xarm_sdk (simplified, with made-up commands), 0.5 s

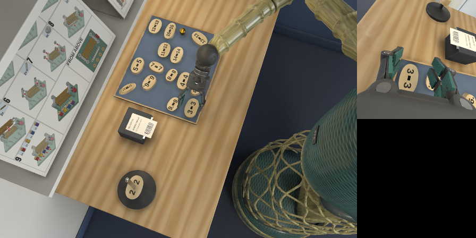R 632 -83 93, 7 71 -70, 100 -8 2, 71. Base. Camera 527 401 1369, 10 -31 -95, -95 -30 0
arm.set_servo_cartesian([632.5, -83.0, 93.5, 178.5, -45.2, 86.7])
arm.set_gripper_position(538)
base.move(0.0, 0.0, 0.0)

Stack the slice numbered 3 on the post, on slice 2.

arm.set_servo_cartesian([626.5, -101.6, 82.5, 178.7, -45.1, 86.7])
base.move(0.2, 0.0, 0.0)
